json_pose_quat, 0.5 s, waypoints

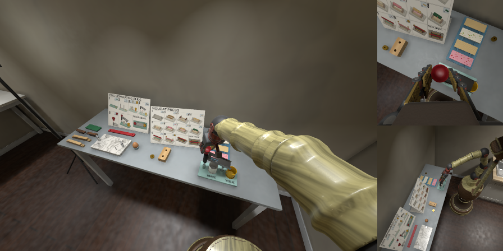R 511 193 232, 33 13 -94, 38 -93 0, 45. Camera 57 210 808, 73 15 -67, 20 -98 0
{"arm": {"position": [0.511, 0.193, 0.232], "rotation": [0.034, -0.965, -0.190, -0.176], "gripper": 0.045}}

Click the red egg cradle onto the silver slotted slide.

{"arm": {"position": [0.511, 0.193, 0.220], "gripper": 0.036}}
